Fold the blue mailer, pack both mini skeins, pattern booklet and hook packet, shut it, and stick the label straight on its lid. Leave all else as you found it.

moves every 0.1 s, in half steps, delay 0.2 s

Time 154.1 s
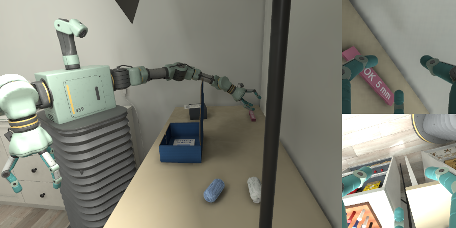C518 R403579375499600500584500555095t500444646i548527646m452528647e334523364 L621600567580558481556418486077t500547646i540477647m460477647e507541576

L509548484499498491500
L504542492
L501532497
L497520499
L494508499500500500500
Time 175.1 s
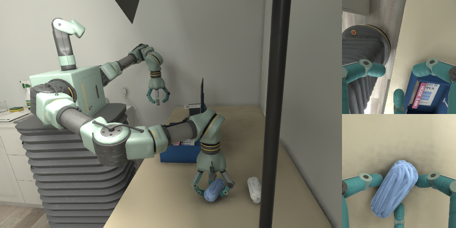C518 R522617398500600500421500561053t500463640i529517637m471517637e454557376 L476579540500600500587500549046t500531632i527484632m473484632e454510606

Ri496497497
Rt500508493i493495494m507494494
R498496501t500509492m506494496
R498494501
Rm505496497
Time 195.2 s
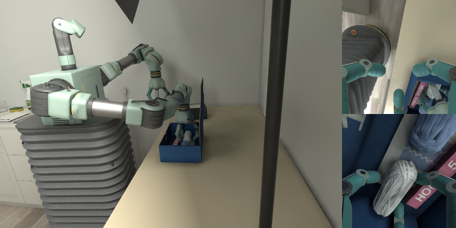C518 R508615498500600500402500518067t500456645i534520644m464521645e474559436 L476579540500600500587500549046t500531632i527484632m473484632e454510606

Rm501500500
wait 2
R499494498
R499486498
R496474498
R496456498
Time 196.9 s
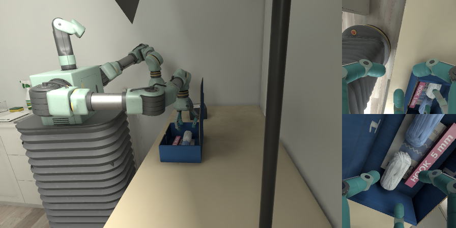C518 R508598498500600500402500518070t500457646i537521645m463522646e476546435 L476579540500600500587500549046t500531632i527484632m473484632e454510606

R498472497t500504496i496498495m504498495
R496446491t500505494i495498494m504497494
R490418466507504500500i496498494m504498494
R484408436516508502500t500504494i496498494m504498494
R478410405524512503500t500504495i496498494m504498494
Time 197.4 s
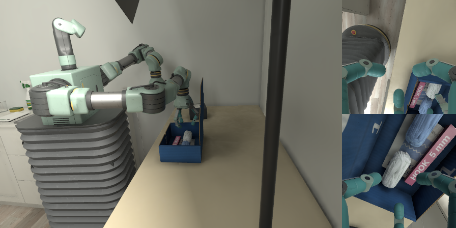C518 R508594497500600500402500518061t500461641i533519641m467519641e476544435 L476579540500600500587500549046t500531632i527484632m473484632e454510606

R473416383528514503500i496497494m504498494e482482349
R470422376531514503500t500502498i496497496m504498496e470494342
R469424374531516503500t500502498i496497498m504498498e458498346
R468424375531516503500t500502497i496498499m504498499
R468426375531516503500t500503498i496498500m505497500
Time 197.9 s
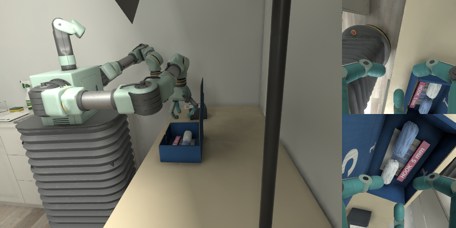C518 R504578479500599517404496526049t500466635i527515633m473516633e474537411 L476579540500600500587500549046t500531632i527484632m473484632e454510606

R468426375531516503500t500503499i496498500m505497500
R469426374531516503500t500504500i496498501m504497500
R469426374531516503500i496498500m505497500
R472424375533516502500t500502500i496497500m505497500
R482416382537518505500t500506500i495497500m505497500
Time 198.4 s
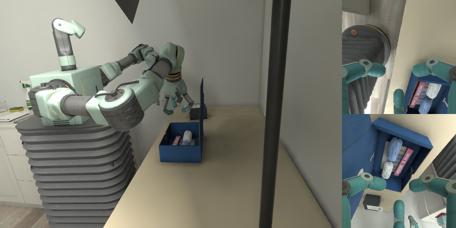C518 R498563455502593537407488535037t500471633i522513633m479512633e462536383 L476579540500600500587500549046t500531632i527484632m473484632e453511606

R498408398541520504500i496497500m505497500
R527402439547522505500t500505500i495498500m505497500
R556402482547522505500t500505500i495497500m505497500
R578412530544522505500t500505500i495498500m505497500
R591422562538520503500t500505500i495497500m505497500
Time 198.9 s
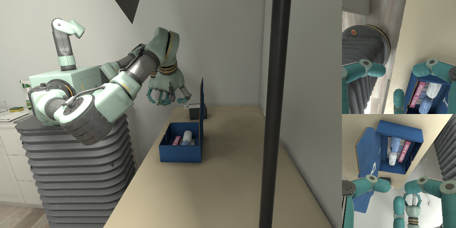C518 R497546436506580560413475542022t500477633i515509633m486508633e446535365 L476579540500600500587500549046t500531632i527484632m473484632e454511606

R594434580534518501500t500505500i495497500m505497500
R590444589532516501500t500505499i495497499m505497499
R576468593524514501500t500505499i495497499m505497499
R560494597517510501500t500505500i495497500m504498500
R540516589510506501500t500505500
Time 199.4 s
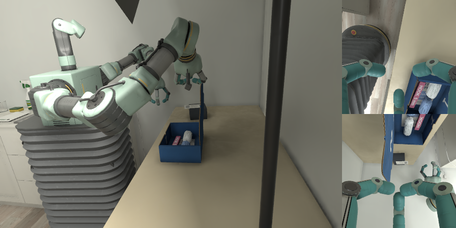C518 R516532449513562577419462544006t500485633i508505633m493504633e455534374 L476579540500600500587500549046t500531632i527484632m473484632e454511606

R524526576t500505500
R510522548t500505500
Rt500505499m503499498
Rt500501499i496498498m504499498
Rt500502498i494497496m506497496
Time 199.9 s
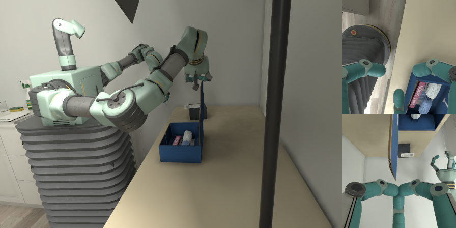C518 R523535464515558580420459544000t500491633i507504634m494503635e463538385 L476579540500600500587500549046t500531632i527484632m473484632e454511606

hold
Rt500503498i494497496
R497504499 Lt500496500i496502500m504502500
R498516501
R498524501 Lm504502500
R498526501 Lt500495500i496502500m504503500
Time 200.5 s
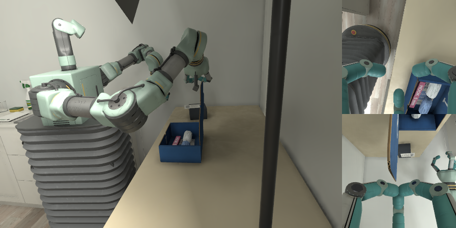C518 R523535465515558580420459545000t500491633i506503634m494503634e464539386 L476579540500600500587500549042t500529632i525485632m475485632e453511606

R491520501 Li496502500m504503500
R478514503 Lt500496500i496502500
R464508504 Lt500497500i496503500m504502500
R456510505t500507495i488493490m512494490 Lt500497500i496503500m504502500
R450514507499500498500t500511491i482490483m518490483 Lt500497500i496503500m504502500
